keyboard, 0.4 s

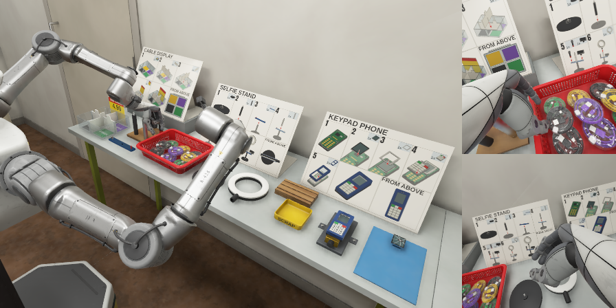R -5 466 875, -33 71 63, 89 0 47, 16, tips 16 35 134, 26 67 135, 7 67 135, -11 43 71. L -294 615 1193, 27 95 -16, -52 0 -86, 22, tips 14 -24 134, 16 -77 135, 7 -47 80, -11 -43 71. Base. Camera 705, 3 52 85, 100 -5 0

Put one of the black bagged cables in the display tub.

R> x1 L> d26 f44 s26 q4
